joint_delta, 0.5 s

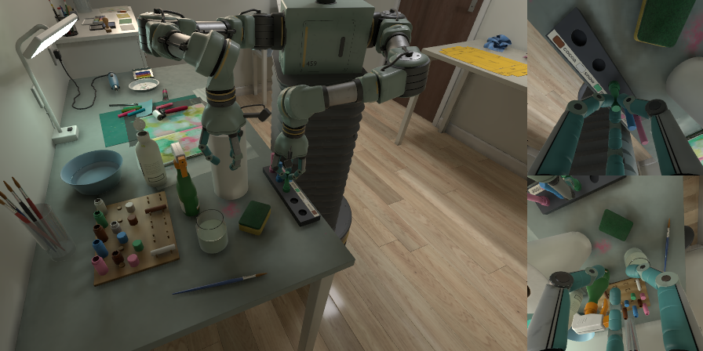R joints 105 49 -99 91 -117 113 -146, 526 -317 227, 0 0 -100, 87 -50 0, 36, tips 0 -26 147, 23 13 146, -22 13 146. L joints 89 -9 -100 79 -114 93 -13, 425 -152 88, -6 -3 -100, 30 -95 1, 8, tips 0 12 147, 9 -5 146, -12 -7 147. Torso joints 324. Base. Camera 1094 -262 648, -76 4 -64, 6 100 0

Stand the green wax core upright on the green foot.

R500499500499500500499501t500500500i501500500m500500500 L500500500500500500500504t500502500i502499500m498499500 B500500500
